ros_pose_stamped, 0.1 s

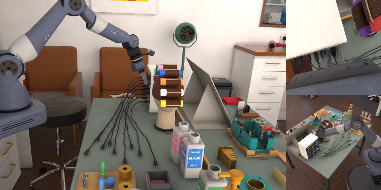R 651 -258 162, 26 -28 -92, -74 -67 0, 19. Base. Camera -439 -1042 545, 76 56 -32, 60 -80 4
pose: {position: {x: 0.6505, y: -0.2577, z: 0.1622}, orientation: {x: 0.896, y: -0.398, z: 0.181, w: 0.078}}
gripper: {position: 0.0188}
base: {forward: 0.0000, left: 0.0000, turn_left: 0.000}

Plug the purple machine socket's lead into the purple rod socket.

pose: {position: {x: 0.6444, y: -0.2533, z: 0.1802}, orientation: {x: 0.894, y: -0.402, z: 0.180, w: 0.079}}
